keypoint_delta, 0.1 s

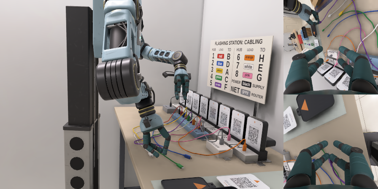R 79 348 798, 36 90 -25, -92 39 9, 12, tips 19 -14 131, 19 14 131, -19 2 126, -19 -11 130. L 197 193 1109, -1 71 -71, 2 71 71, 38, tips 19 27 131, 19 -27 131, -19 -27 131, -19 28 131. Base. Camera 407, 1 18 98, 100 -3 0

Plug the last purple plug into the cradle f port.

R500516486506496495498500495t500500500i500500500m500488492r500510496 L500500500500503504500496497t500501500i500500500m500500500r500500500 B500500500
